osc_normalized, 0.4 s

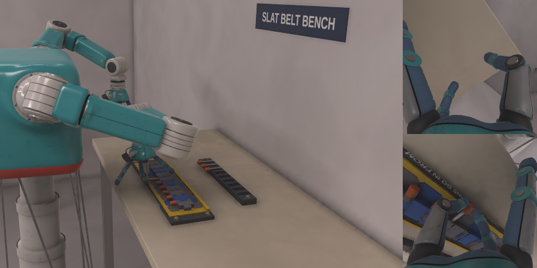R 322 -48 25, 7 0 -100, 0 100 0, 7, tips 0 -11 123, 87 0 116, 0 9 123, -93 0 111. L 325 399 106, 1 0 -100, -100 -1 -1, 62, tips 0 37 123, 97 0 108, 0 -38 123, -96 0 108. Base. Camera 8 -1377 586, 34 90 -29, 94 -35 3

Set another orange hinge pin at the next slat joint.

[0.000, 0.000, 0.000, 0.000, 0.000, 0.000, 0.76, 0.000, -0.064, 0.016, -0.009, 0.000, 0.003, 0.000, 0.072, 0.027, 0.017, 0.000, 0.010, 0.000, 0.000, 0.000, 0.000, 0.000, 0.000, 0.02, 0.000, 0.000, 0.000, 0.000, 0.000, 0.000, 0.000, 0.000, 0.000, 0.000, 0.000, 0.000, 0.000, 0.000, 0.000]
